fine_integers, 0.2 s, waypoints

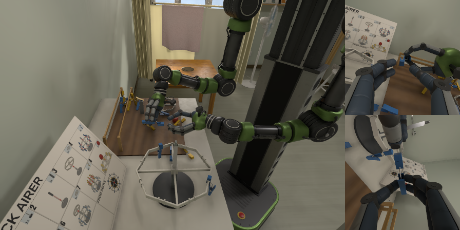R 550 -240 171, 78 58 -24, 23 9 97, 7, tips 0 -12 145, 12 11 146, -12 12 146. L 494 -170 176, 79 -61 -12, -58 -79 21, 28, tips 0 23 145, 12 -22 146, -12 -22 146. Base. Camera 899 302 662, -53 -61 -58, -77 64 3
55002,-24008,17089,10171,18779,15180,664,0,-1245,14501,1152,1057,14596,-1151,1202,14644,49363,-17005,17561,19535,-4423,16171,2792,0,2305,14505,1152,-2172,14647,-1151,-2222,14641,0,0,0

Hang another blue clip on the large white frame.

54994,-24000,17097,10173,18777,15185,0,0,-455,14161,1151,339,14317,-1151,507,14356,49916,-17250,17437,19345,-4573,16053,2782,0,2311,14501,1151,-2180,14642,-1152,-2231,14636,-3,-3,3
